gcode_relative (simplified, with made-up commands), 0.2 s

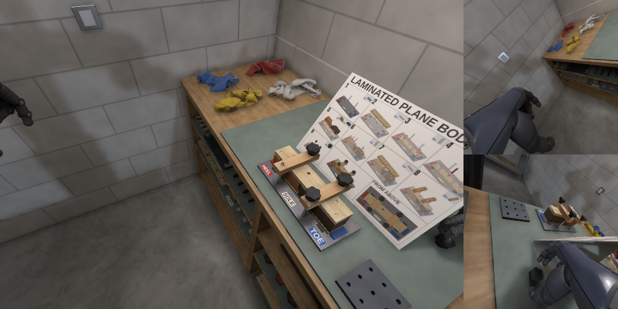R 329 -554 73, 0 0 -100, 33 95 0, 52, tips 15 14 125, 23 80 125, 6 80 125, -10 40 66, -21 39 59. L 403 381 342, 0 0 -100, -100 0 0, 44, tips 15 -6 124, 15 -87 125, 6 -44 74, -10 -40 66, -21 -39 59. Base. Head 0 46. Camera 113 -1 591, 69 0 -72, 0 -100 0

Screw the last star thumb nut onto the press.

T1 G91 G1 X11.0 Y4.6 Z-9.0 A0.0 B0.0 C0.0 S51.5
